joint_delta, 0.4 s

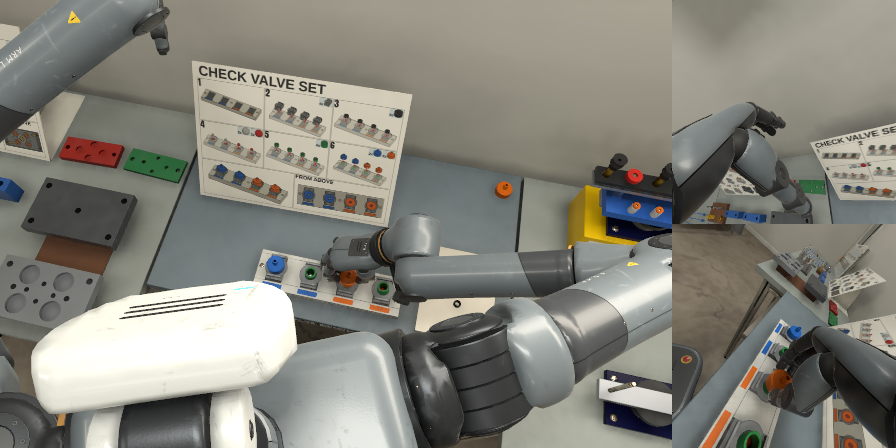R joints 21 84 -72 135 39 -23 7, 343 -165 75, -1 0 -100, 42 91 0, 27, tips 18 24 123, 25 67 124, 6 67 124, -14 43 56. L joints 84 46 -50 100 62 -97 65, 624 47 506, 0 0 -100, -100 0 0, 96, tips 17 13 122, 29 -106 123, 6 -107 125, -18 -107 121. Torso joints 797. Camera 24 -73 1032, 41 -9 -91, -21 -98 0

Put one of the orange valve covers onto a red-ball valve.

R492482497481489503498485t503527491i499487496m500486495r500500500
